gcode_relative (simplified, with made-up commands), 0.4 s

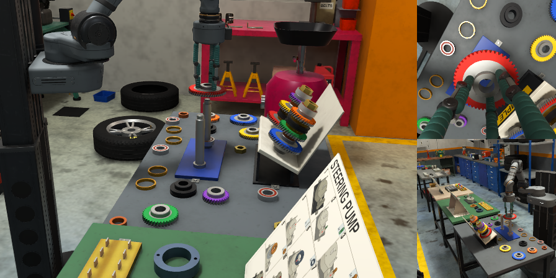R 493 -21 195, 0 0 -100, 50 86 0, 47. Base. Camera 216 -1430 583, 18 91 -38, 98 -19 2

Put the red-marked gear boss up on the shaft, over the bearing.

G91 G1 X-0.1 Y-0.7 Z-12.5 A0.0 B0.0 C0.0 S37.9
